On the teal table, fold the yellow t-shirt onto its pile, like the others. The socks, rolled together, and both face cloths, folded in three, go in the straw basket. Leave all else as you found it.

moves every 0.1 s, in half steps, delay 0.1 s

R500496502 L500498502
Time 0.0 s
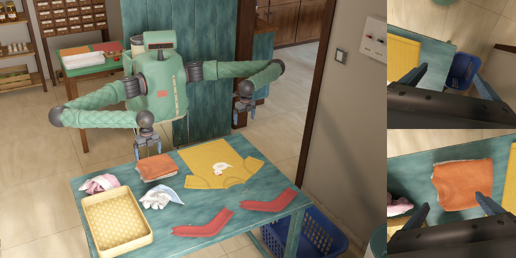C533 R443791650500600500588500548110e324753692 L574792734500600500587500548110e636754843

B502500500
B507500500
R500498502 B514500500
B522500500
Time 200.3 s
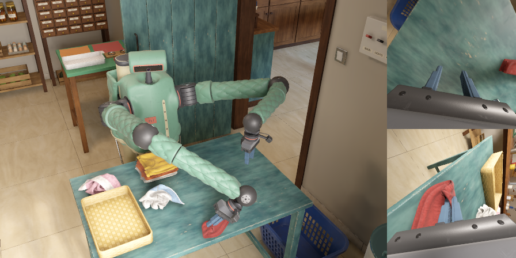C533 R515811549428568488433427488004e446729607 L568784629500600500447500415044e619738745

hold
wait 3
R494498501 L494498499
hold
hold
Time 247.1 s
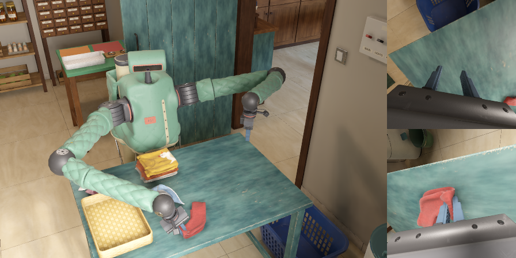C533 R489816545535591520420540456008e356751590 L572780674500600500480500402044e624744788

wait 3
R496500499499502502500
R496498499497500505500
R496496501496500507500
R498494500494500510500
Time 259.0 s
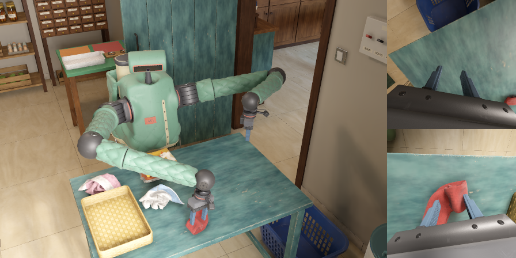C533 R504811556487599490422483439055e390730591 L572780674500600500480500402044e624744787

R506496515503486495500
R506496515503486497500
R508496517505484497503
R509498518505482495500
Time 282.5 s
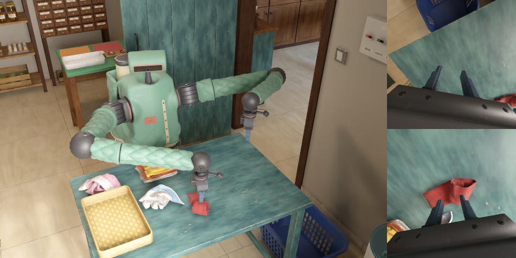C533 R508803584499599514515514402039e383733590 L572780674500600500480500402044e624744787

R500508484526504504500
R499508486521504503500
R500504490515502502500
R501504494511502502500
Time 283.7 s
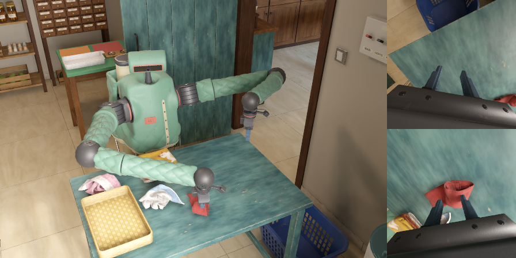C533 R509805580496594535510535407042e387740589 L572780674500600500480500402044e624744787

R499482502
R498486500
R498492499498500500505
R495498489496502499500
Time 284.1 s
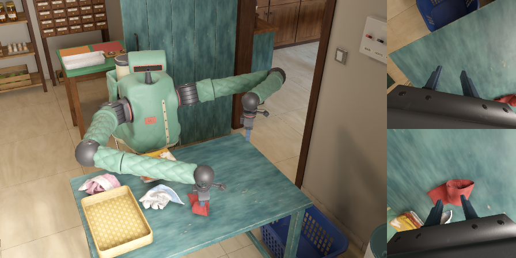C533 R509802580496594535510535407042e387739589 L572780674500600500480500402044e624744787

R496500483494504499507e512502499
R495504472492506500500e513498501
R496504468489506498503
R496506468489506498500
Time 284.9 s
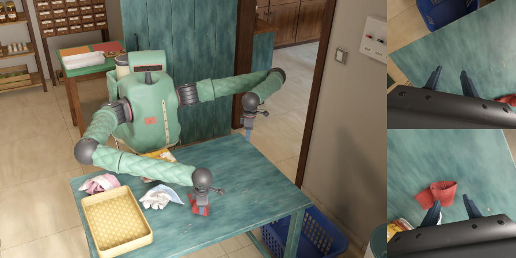C533 R508805570499597523505523403057e386737590 L572780674500600500480500402044e624744787

R497512497492500500500
R498514500492500500500
R498516500494500499503
R498514500496500499500
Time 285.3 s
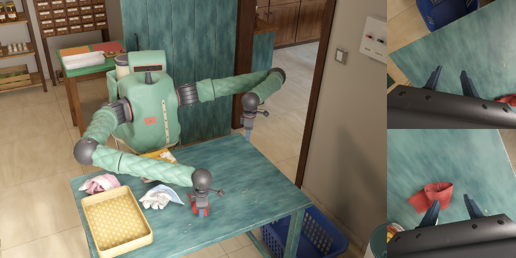C533 R508808569499598517504517402060e385737589 L572780674500600500480500402044e624744787

R498510500496500499500
R497504503
R497500505
R498496507
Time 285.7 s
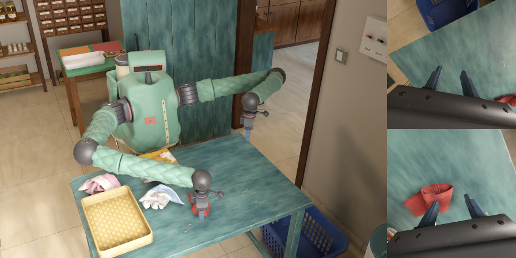C533 R508811570499599515505515401060e385737589 L572780674500600500480500402044e624744787

R497496511498500500503
R498496515498500500503
R496496517500500500503
R498496515
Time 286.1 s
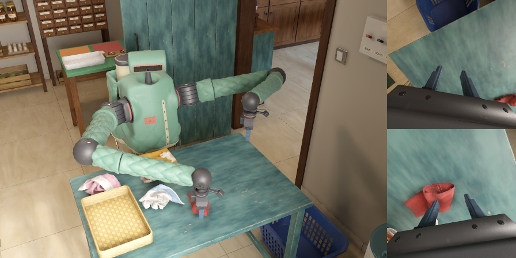C533 R508811571499599514504514401061e385737590 L572780674500600500480500402044e624744787

R497498513
R497500513
R497500513
R497500513
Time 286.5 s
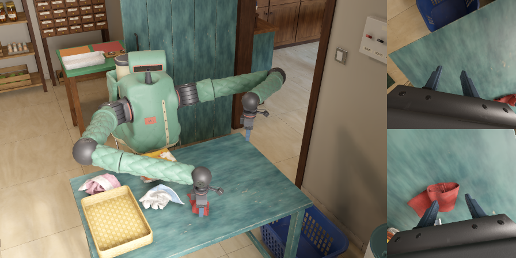C533 R508811574499599515505515401063e384737590 L572780674500600500480500402044e624744787

R497500511502500500500
R498502509
R498502507502500500500
R497504505502500500500e514504499
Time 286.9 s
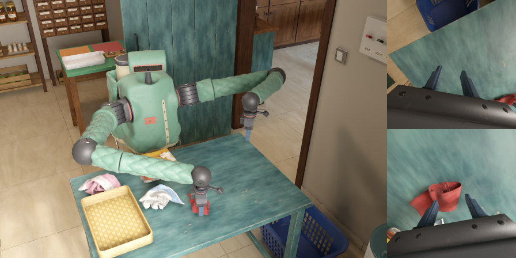C533 R507811576499599515505516401063e384737589 L572780674500600500480500402044e624744787

R497506503502500500500e516506498
R499506502504500499500
R499508502
R498506500
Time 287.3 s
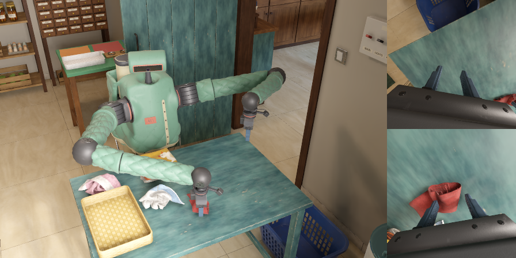C533 R507813577499598518505518402063e384738589 L572780674500600500480500402044e624744787

R497506503502500501500
R497504503
R498502500502500500500
hold
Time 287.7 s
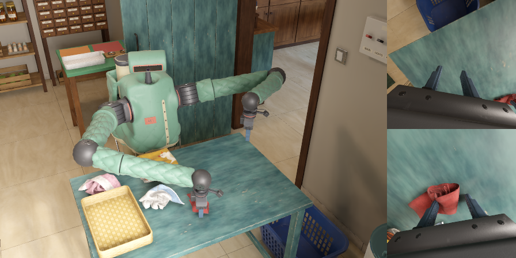C533 R507815577499598519504519402063e385739589 L572780674500600500480500402044e624744787

hold
hold
R497498505504500499493
R498498509508500500485
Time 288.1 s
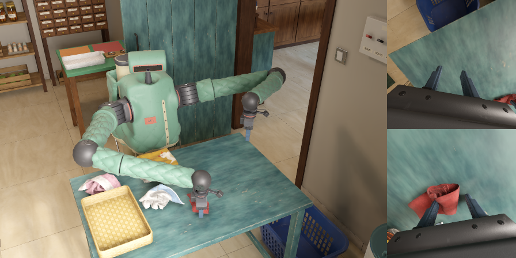C533 R507815577499598520505520402063e384739589 L572780674500600500480500402044e624744787

R497498511510500500500
R497498511510500500485
R497500511508500500500
R498498511509500502490
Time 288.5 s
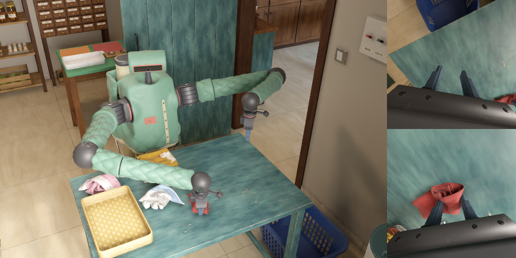C533 R507815579499596527504527404041e384741589 L572780674500600500480500402044e624744787

R498498511511500502490
R498498511512500499493
R496498509512500499500
R496498509515500501494
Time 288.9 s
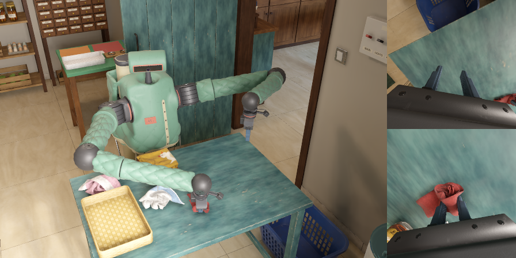C533 R507815581499594534504534406024e385743588 L572780674500600500480500402044e624744787

R496498509516500500500
R498498509518500500493
R498498509521500501500
R498498509523500501500
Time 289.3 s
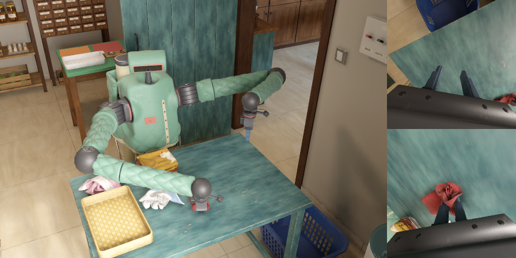C533 R507815583498589545504545411013e385747588 L572780674500600500480500402044e624744787

R497500505515500501500
hold
hold
hold
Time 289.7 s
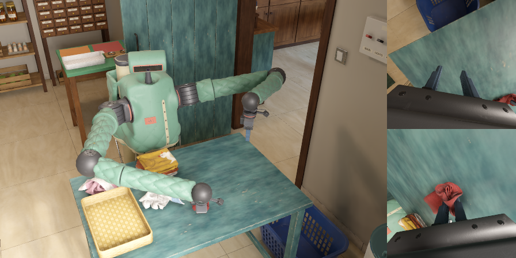C533 R507815583498585553504553415013e386750587 L572780674500600500480500402044e624744787

hold
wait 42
R499498502502500500496
hold
R499498502500500500500
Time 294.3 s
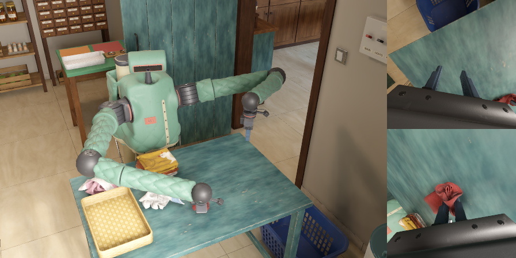C533 R507815584498584553504553416012e387751587 L572780674500600500480500402044e624744787

hold
R496498501
R496498501
R496496501
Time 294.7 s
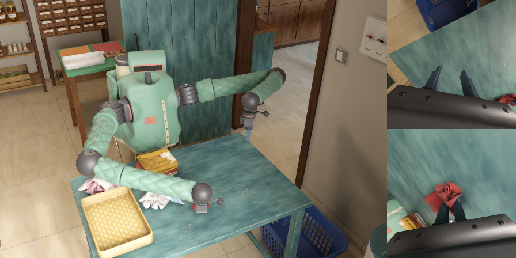C533 R507815584498585553504553415012e387750587 L572780674500600500480500402044e624744787

R497494503
R497490505
R498482507498498499500
R497474511494496499500
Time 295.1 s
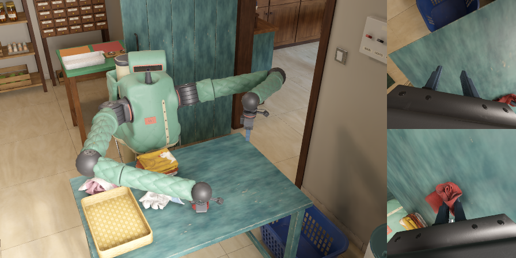C533 R507814584498585553504553415012e386750587 L572780674500600500480500402044e624744787

R494464516492496500500e509474504
R495456520492494500500
R493450520489494498500
R493450522489492498500
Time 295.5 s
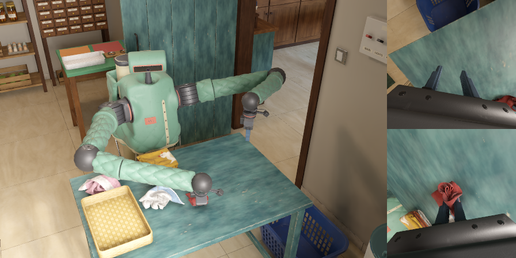C533 R506807587496588548507548413012e385744588 L572780674500600500480500402044e624744787

R491446523489492498500
R490444527492494500500
R489440530491494498500
R487436532491494498500
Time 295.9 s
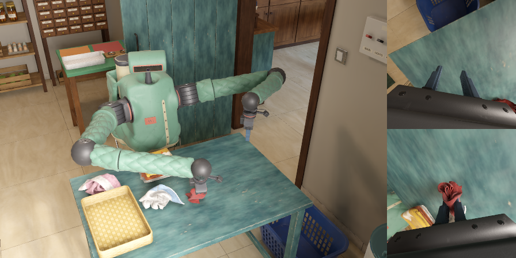C533 R505796592495591541512541410012e383738589 L572780674500600500480500402044e624744787

R488436534491492498500e496464509
R487440530491494498500e502462510
R488444526492494500500
R489448521494496499500
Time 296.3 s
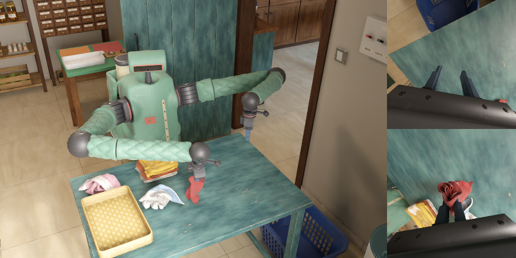C533 R503784599494594534517535408012e380729592 L572780674500600500480500402044e624744787

R492452516496496499500
R493456514498496499500
R495464512
R494470510498498500500
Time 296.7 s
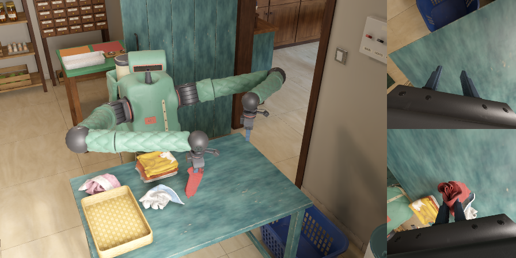C533 R502774602494595531520532407012e378723594 L572780674500600500480500402044e624744787

R493478506498498500500
R495484505
hold
R498496500
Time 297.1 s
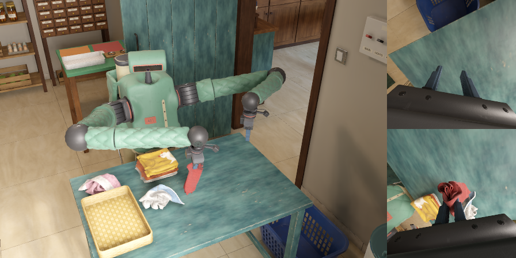C533 R501771603493595530520531407012e378722594 L572780674500600500480500402044e624744787

hold
hold
hold
hold
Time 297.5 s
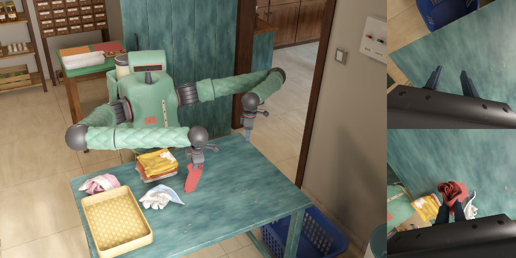C533 R501771603493595530520531407012e378722594 L572780674500600500480500402044e624744787

hold
hold
hold
hold
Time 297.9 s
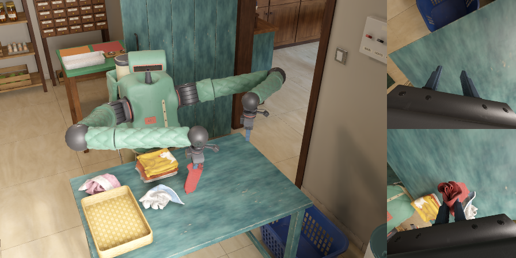C533 R501771603493595530520531407012e378722594 L572780674500600500480500402044e624744787

hold
hold
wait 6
R500500502
R505506503502500500500
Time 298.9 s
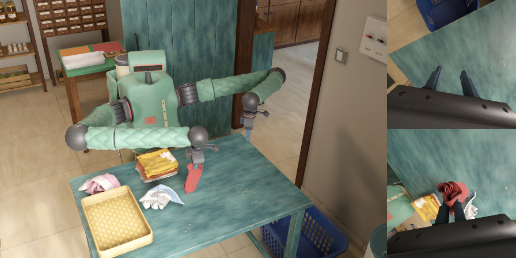C533 R501771603493595530520531407012e378722594 L572780674500600500480500402044e624744787

R510512506504500499500
R514516505506500501500
R517520502506498501500
R521524501506498501500e535518493
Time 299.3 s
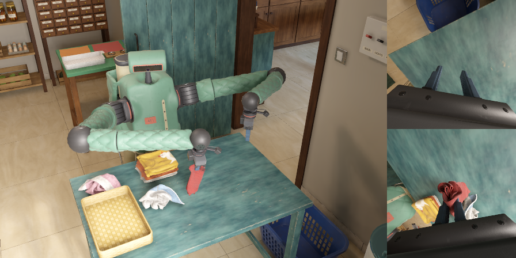C533 R504774604493594534520534408012e380724593 L572780674500600500480500402044e624744787

R520526499504500501500
R516524496
R512524491502500500500
R513524486
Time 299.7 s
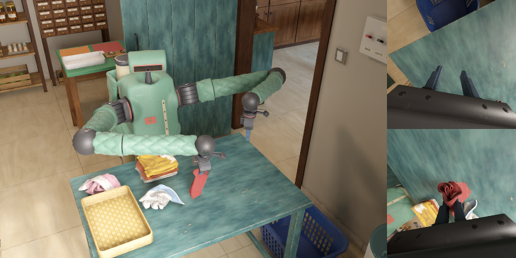C533 R509780602492593536520537409012e386727592 L572780674500600500480500402044e624744787

R514524482
R514522480
R515522478500498500500
R515522476
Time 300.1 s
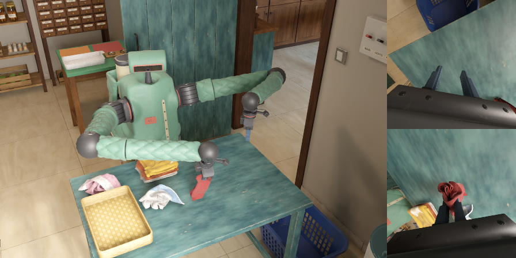C533 R512785599492593537520538410012e389730591 L572780674500600500480500402044e624744787

R514522474
R512522474
R514524474498498499500
R514526474496496499500e535512500
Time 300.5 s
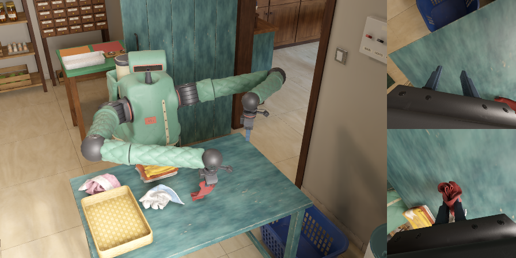C533 R515790593491593537521538410012e393733591 L572780674500600500480500402044e624744787

R514526474493498498500e535510500
R515526476491498498500e531516499
R512528474489498497500
R511526477487496497500
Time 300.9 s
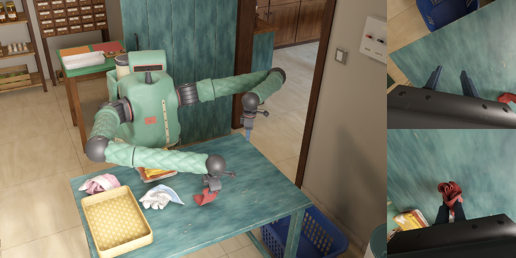C533 R519797588492594532523533409012e398735591 L572780674500600500480500402044e624744787

R508522484486496495500
R505518488484496496500
R502514493480496495500
R501510496477496491500
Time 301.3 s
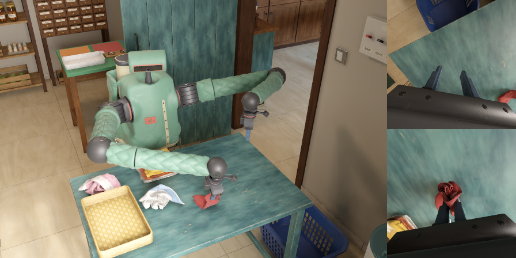C533 R521802584494598520527521406012e399735591 L572780674500600500480500402044e624744787

R499510496473494490500
R497510497469492491500
R500508498467492490500
R500506498466492488500e495480505
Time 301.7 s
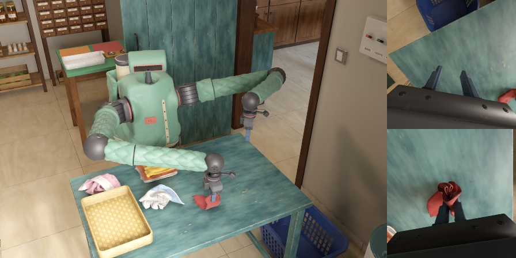C533 R521805583501600498533498405012e395731591 L572780674500600500480500402044e624744787

R498508499466492488500
R498504499466490488500
R496506501470492489500
R496506501472492488500
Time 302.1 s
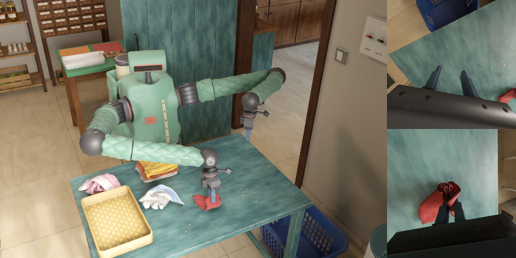C533 R522806583509597478537476410012e393727592 L572780674500600500480500402044e624744787

R494508501474492488500
R495506503474492486500
R493506504474492488500
R491506506472492488500e492498500
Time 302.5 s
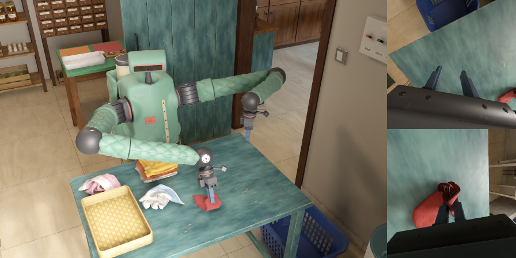C533 R521808583519590461538457418012e389725593 L572780674500600500480500402044e624744787

R491506506474492488500e494500499
R491504506476492487500
R489504507476492487500
R488506509476492487500
